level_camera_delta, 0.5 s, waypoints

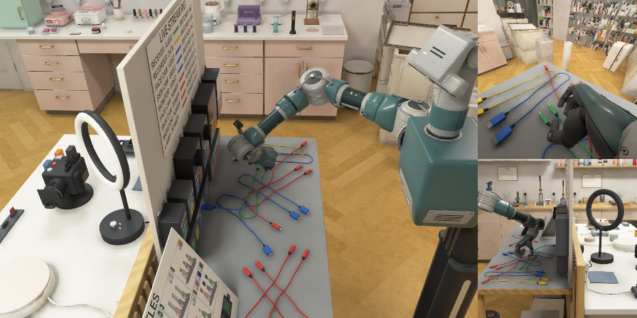R 53 920 1267, -14 85 52, 96 0 27, 15, tips 17 25 106, 18 68 108, 6 43 74, -10 40 66, -21 39 60. Base. Camera 972, -2 58 81, 100 3 0

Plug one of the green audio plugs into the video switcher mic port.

R484538523500500500498t500502500i499499500m500500500r500500500l500500500 B500500500
